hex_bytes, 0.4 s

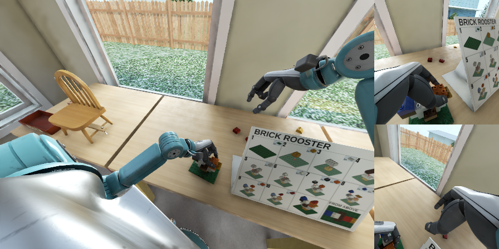R 210 239 322, -37 93 1, 2 0 100, 27, tips 15 18 125, 16 75 126, 6 43 74. L 114 477 251, 55 77 -33, -47 -4 -88, 17, tips 16 -23 125, 15 -66 125, 7 -45 63. Base. Head 36 46. Camera 584, 0 72 69, 100 0 0

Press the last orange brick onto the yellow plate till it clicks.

800800800800800800B97800800800800800800800800800866808781800800800C2C8048548027FF79980380080081D800800800800800
